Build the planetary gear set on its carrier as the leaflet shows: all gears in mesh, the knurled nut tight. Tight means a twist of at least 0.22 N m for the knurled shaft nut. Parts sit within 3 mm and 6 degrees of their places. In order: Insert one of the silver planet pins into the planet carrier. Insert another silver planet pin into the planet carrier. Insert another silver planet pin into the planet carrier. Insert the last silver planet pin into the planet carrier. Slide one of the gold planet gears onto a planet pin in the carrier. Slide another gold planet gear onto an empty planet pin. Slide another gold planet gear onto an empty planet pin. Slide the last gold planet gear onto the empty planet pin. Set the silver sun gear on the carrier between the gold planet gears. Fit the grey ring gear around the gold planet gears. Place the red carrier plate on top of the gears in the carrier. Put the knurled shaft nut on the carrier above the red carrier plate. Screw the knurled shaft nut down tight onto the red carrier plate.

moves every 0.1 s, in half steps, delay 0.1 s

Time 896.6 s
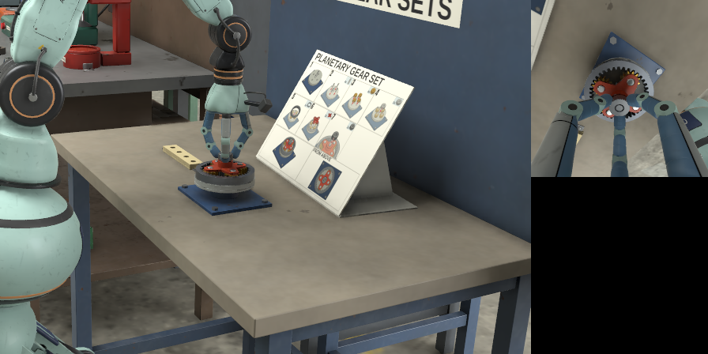C518 R481628676500600500415500447024t500480647i517510647m483510647e423504655

R498498500500440500500t500497500i503501500m498502500
R500500500500408500500t500495499i505502499m496503499
R500500500500392500500
R500500500500390500500t500498500i502501500m498501500
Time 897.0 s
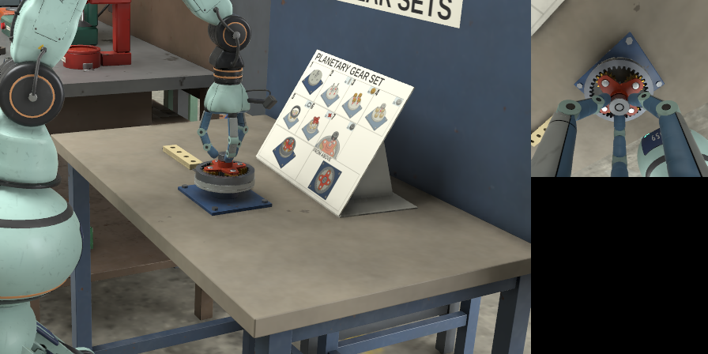C518 R481628676500600500444500417030t500476647i520512647m480512647e423504655

R500500500500392500500
R500500500500392500500t500501500
R500500500500392500500
R500500500500390500500
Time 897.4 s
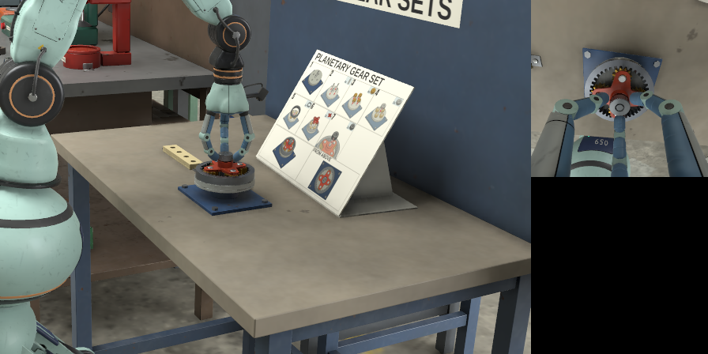C518 R481628676500600500523500403035t500474647i522513647m478513647e423504655

R500500498500390500500
R500500498500390500500
R500500500500390500500
R500502500498390500500
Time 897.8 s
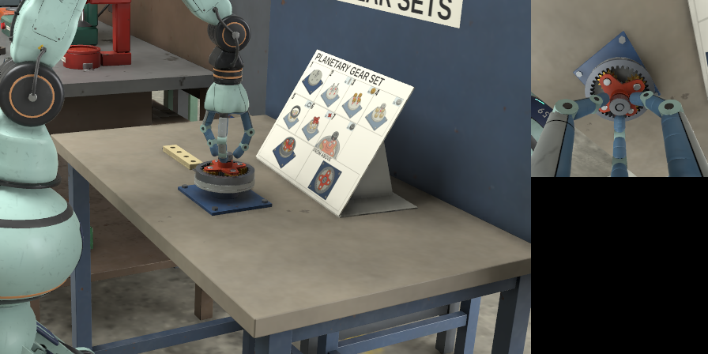C518 R481628676500600500592500460035t500475647i522513647m478513647e423504655

R500502500498390500500
R500500500500392500500
R500498500500390500500
R500500500500390500500
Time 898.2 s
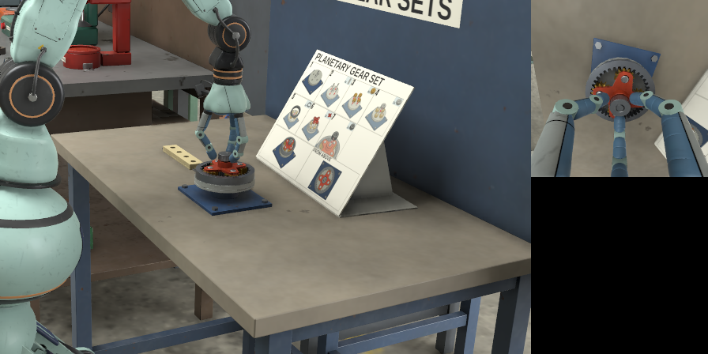C518 R481628676500600500591499540035t500475647i522513647m478513647e423504655

R500500500500390500500
R500500500500392500500
R500500500498392500500
R500500500498392500500
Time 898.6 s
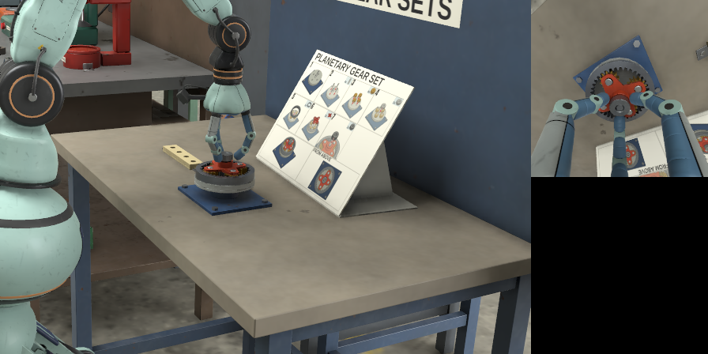C518 R481628676500600501532499595035t500475647i522513647m478513647e423504655

R500500500500390500500
R500500500500390500500
R500500500500390500500
R500500502500390500500
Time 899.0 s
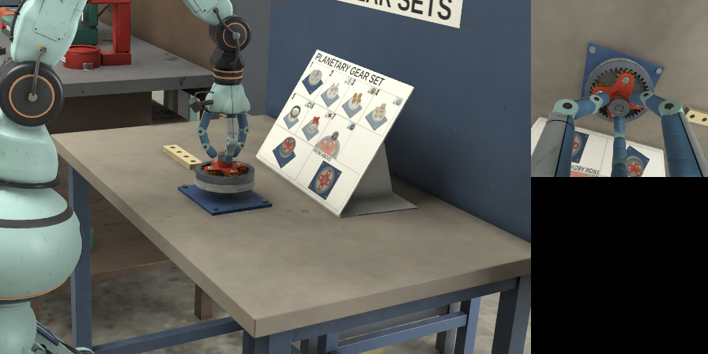C518 R481628676500600500452500588035t500475647i522513647m478513647e423504655

R500500500500392500500
R500500500498392500500
R500500500500390500500
R500500500500400500500
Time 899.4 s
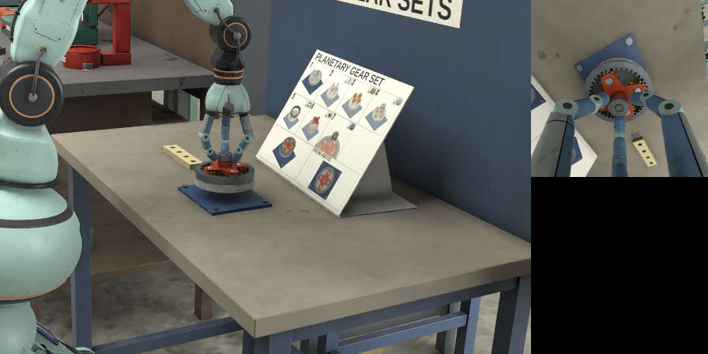C518 R481628676499600500406499534035t500475647i522513647m478513647e423504655

R500500500500436498500
hold
hold
hold
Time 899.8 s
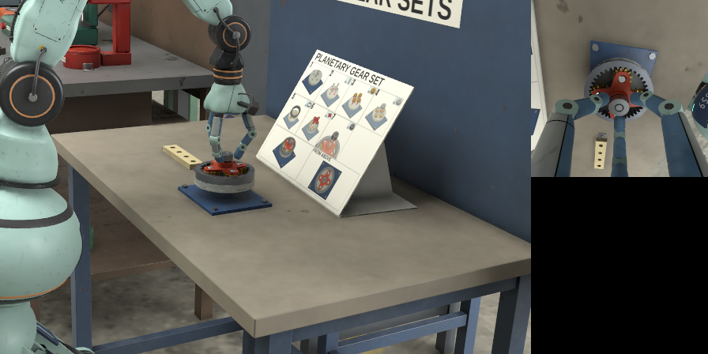C518 R481628676500600500401500486035t500475647i522513647m478513647e423504655

R500500500500512500500t500505500i495497500m505497500
R500500500500528500500
R500500500500560500500t500505500i495497500m505497500
R500500500500592502500t500500499i494497500m501499500
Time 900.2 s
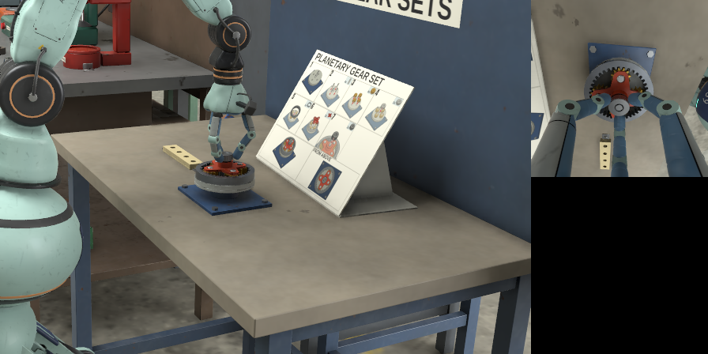C518 R481628676500600500400500496028t500478647i519511647m481511647e423504655

R500500500500606500500t500505498i494497497m505496497
R500500500500610500500t500509496i489495494m510493494
R500500500502608500500t500513495i485493492m515490492
R500500500500610500500m514491493
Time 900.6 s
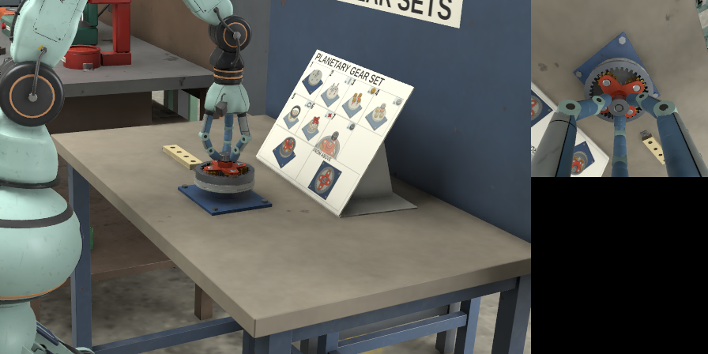C518 R481628676499600500431500572025t500479647i517509647m483511647e423504655

R500498500500610500500m513490493
R500498500500610500500
R500500500500610500500
R500500500500608500500
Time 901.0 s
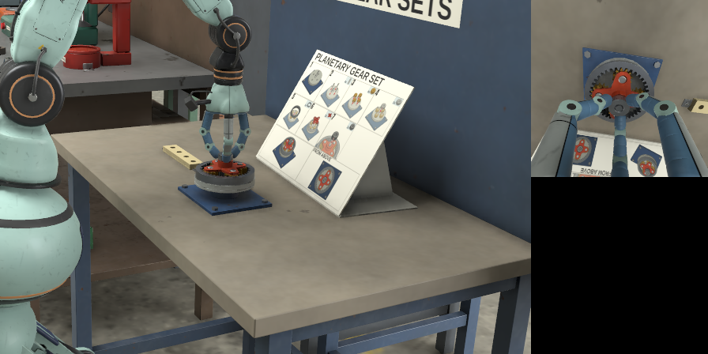C518 R481628676500600500506500600024t500480646i517509647m483511646e423504655

R500498498502610500500
R500498498502610500500
R500500498500610500500
R500500500500610500500m512488493
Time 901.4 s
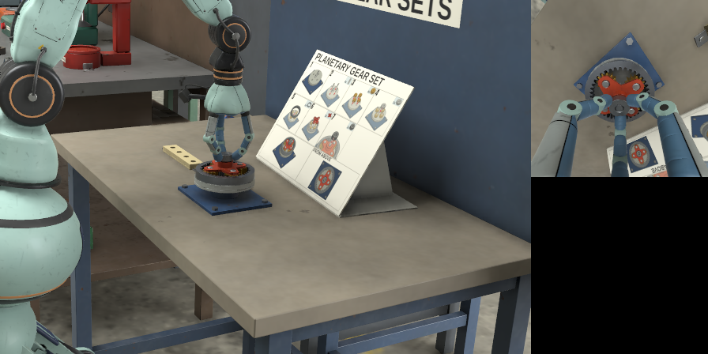C518 R481628676500600501577500563024t500480646i517510647m483511647e423504655

R500498500500610500500
R500498498500610500500
R500500498500608500500
R498500498500608500500
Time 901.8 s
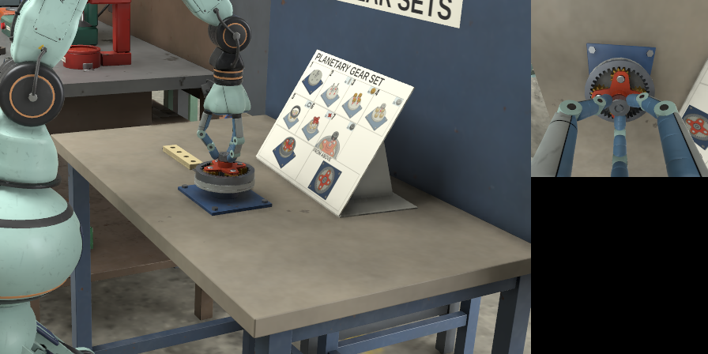C518 R481628676500600500600500496024t500480646i517510647m483511647e423504655

R498498498500608500500
R498498498500610500500
R498500498500610500500
R498500498500610498500
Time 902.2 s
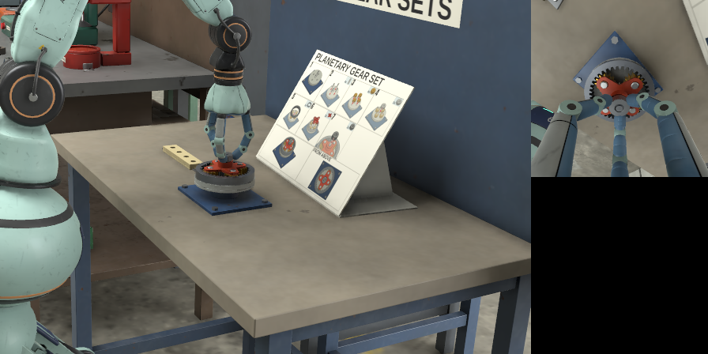C518 R481628676500600500557500418024t500480646i517510647m483511646e423504655

R498498500500610498500
R498498500500610500500
R498500500502608500500i485494492
R498500500500610500500
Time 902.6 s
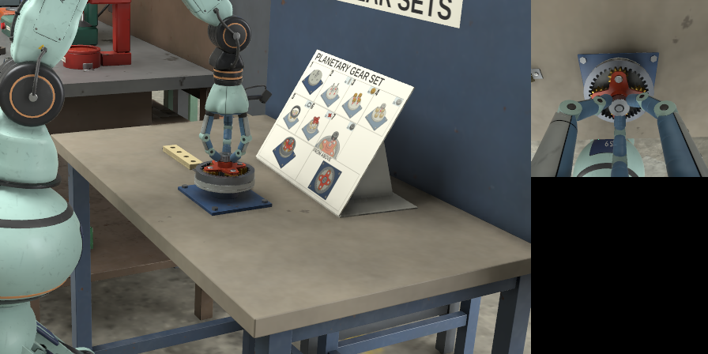C518 R481628676500600500478500402024t500479646i517510647m483511646e423504655

R498498500500610500500
R498498500500602500500
R498498500500564500500
hold
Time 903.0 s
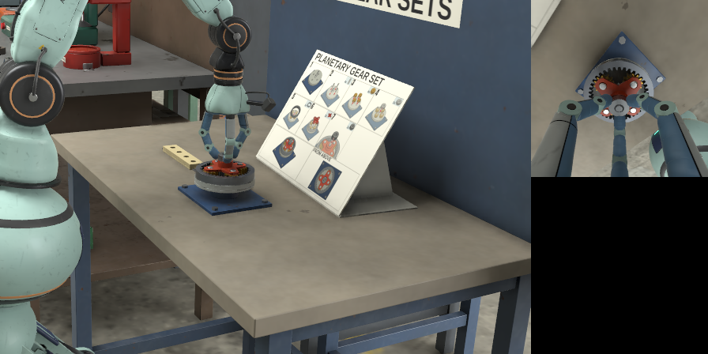C518 R481628676500600500417500445024t500479647i517510647m483510646e423504655

R498498500500504500500
hold
hold
R500498500500488500500t500508497i489495495m509492495
